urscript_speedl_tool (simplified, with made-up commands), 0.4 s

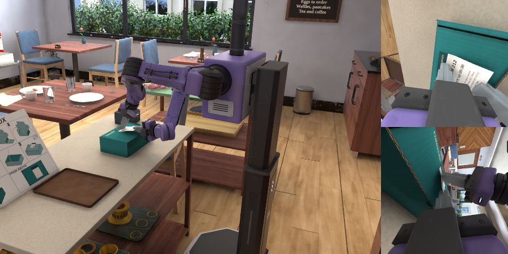R -249 622 1564, -77 18 62, -17 -98 7, 0. L -325 625 1601, -37 91 16, 84 41 -35, 0. Base. Camera 722, 1 36 93, 100 -3 0

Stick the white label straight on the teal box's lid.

right: speedl(in_tool([0.000, -0.001, 0.001, 0.00, 0.00, 0.00]), a=5)
right: rq_move(230)
left: speedl(in_tool([0.001, 0.001, 0.003, 0.00, 0.00, 0.00]), a=5)
left: rq_move(255)
set_base([0.000, 0.000, 0.000])
